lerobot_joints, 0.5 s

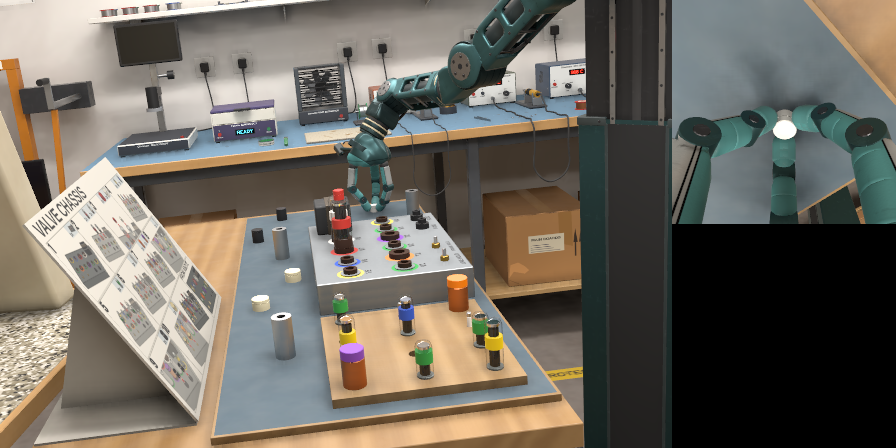R joints 99 45 37 40 -72 99, 64 -548 29, 0 0 -100, -89 46 0, 14, tips 0 -15 153, 14 8 153, -13 8 153. Torso joints 751. Base. Camera 1274 640 452, -65 -71 -26, -71 69 -10
{"j1.pos": 98.7, "j2.pos": 45.1, "j3.pos": 37.2, "j4.pos": 39.9, "j5.pos": -72.2, "j6.pos": 99.4, "grip.pos": 10, "thumb_x.pos": 0.0, "thumb_y.pos": -14.9, "thumb_z.pos": 153.2, "index_x.pos": 13.8, "index_y.pos": 7.9, "index_z.pos": 153.2, "middle_x.pos": -13.4, "middle_y.pos": 7.7, "middle_z.pos": 153.5, "t1.pos": 750.9, "forward.pos": 0.0, "left.pos": 0.0, "turn_left.pos": 0.0}

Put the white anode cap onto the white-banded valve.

{"j1.pos": 98.5, "j2.pos": 42.7, "j3.pos": 50.2, "j4.pos": 38.2, "j5.pos": -80.4, "j6.pos": 106.4, "grip.pos": 0, "thumb_x.pos": 0.0, "thumb_y.pos": -0.9, "thumb_z.pos": 145.2, "index_x.pos": -3.2, "index_y.pos": -2.1, "index_z.pos": 142.2, "middle_x.pos": 3.6, "middle_y.pos": -2.3, "middle_z.pos": 142.5, "t1.pos": 750.9, "forward.pos": 0.0, "left.pos": 0.0, "turn_left.pos": 0.0}
